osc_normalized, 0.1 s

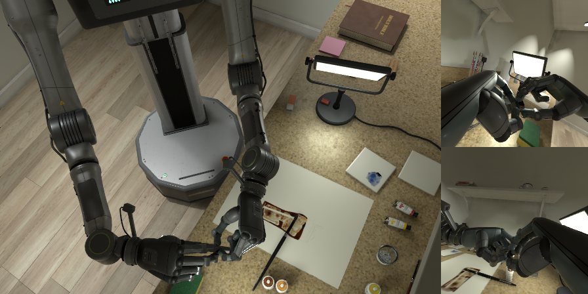R 798 29 1057, 5 82 -56, 56 45 70, 18, tips 18 38 148, 28 73 149, 7 75 149, -12 48 78, -26 47 69. L 805 47 1040, 37 -80 -47, -91 -21 -35, 5, tips 21 -39 128, 22 -69 129, 8 -53 75, -12 -51 66, -26 -50 60. Camera 1012 84 1936, -48 4 -88, 23 97 -9

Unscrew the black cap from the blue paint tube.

[-0.006, 0.000, 0.001, 0.007, 0.122, -0.084, 0.69, 0.000, 0.000, 0.000, 0.000, 0.000, 0.000, 0.000, 0.000, 0.000, 0.000, 0.000, 0.000, 0.000, 0.000, 0.000, 0.000, 0.000, 0.000, 0.000, 0.000, 0.000, 1.00, 0.000, 0.000, 0.000, 0.000, 0.000, 0.000, 0.000, 0.000, 0.000, 0.000, 0.000, 0.000, 0.000, 0.000, 0.000]
